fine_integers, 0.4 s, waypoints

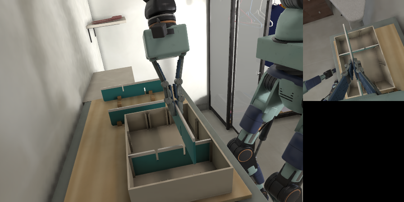R 558 161 974, 5 32 -94, 99 -16 -1, 3. Base. Camera 709 569 1213, -20 -87 -44, -95 29 -13
55786,16112,97360,-22074,-18791,-3664,304,0,0,0

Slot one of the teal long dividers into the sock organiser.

55772,16429,96705,-21921,-18982,-3624,1,17,56,0
